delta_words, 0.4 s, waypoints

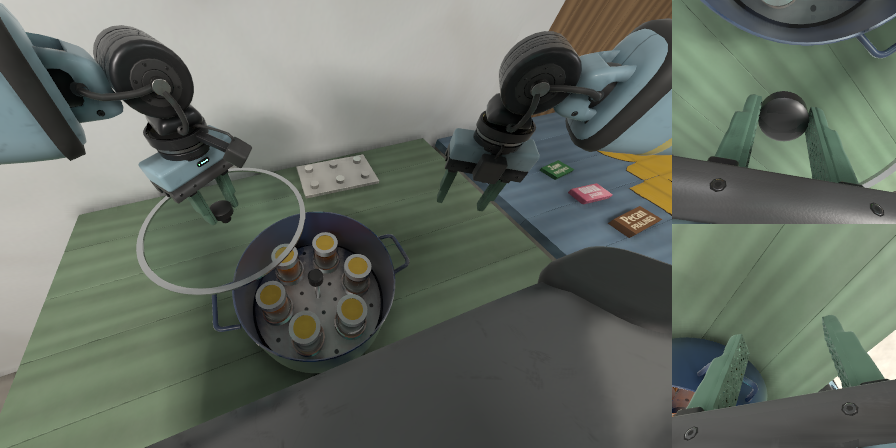R 233 319 313, 0 100 0, 96 0 -29, 61. L -198 306 278, -1 100 0, -54 0 -84, 37. Base. Camera 502, 0 78 62, 100 0 0

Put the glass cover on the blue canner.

R right 6 away 2 L right 103 near 49 cw 15 close 12 B500500500
